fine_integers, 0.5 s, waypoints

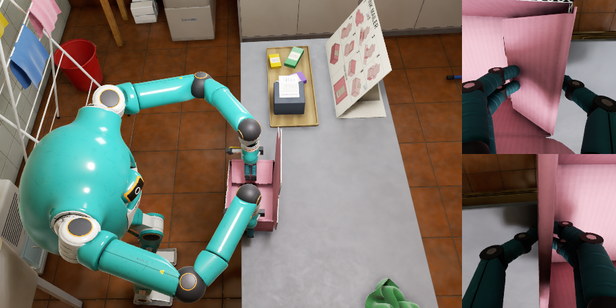R 529 -92 31, 0 1 -100, 1 100 1, 4, tips 0 -7 144, 12 14 146, -12 13 146. L 535 121 61, 0 0 -100, 6 100 0, 51, tips 0 34 145, 12 -33 146, -12 -34 147. Base. Camera 570 -673 1386, -7 54 -84, 100 2 -7
52922,-9232,3081,-164,-31371,-182,353,0,-725,14395,1151,1387,14645,-1152,1289,14628,53474,12118,6137,-978,-31375,-71,5080,0,3449,14545,1151,-3321,14632,-1151,-3359,14669,0,0,0

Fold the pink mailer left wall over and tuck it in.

52900,-9285,2941,-159,-31315,-222,0,0,1207,13287,1151,-101,14018,-1152,-249,13957,53523,12264,5573,-994,-31370,-68,4540,0,2949,14545,1151,-3314,14729,-1152,-3265,14674,57,-1,-1
